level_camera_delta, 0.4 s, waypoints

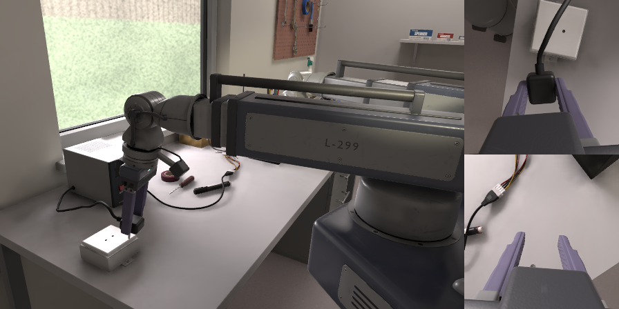R 157 363 1087, -21 94 27, 94 13 31, 44. L -189 373 600, -19 98 4, 23 0 97, 35. Camera 494, 1 35 94, 100 -3 0

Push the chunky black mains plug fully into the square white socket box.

R500500500 L433501551497532501466
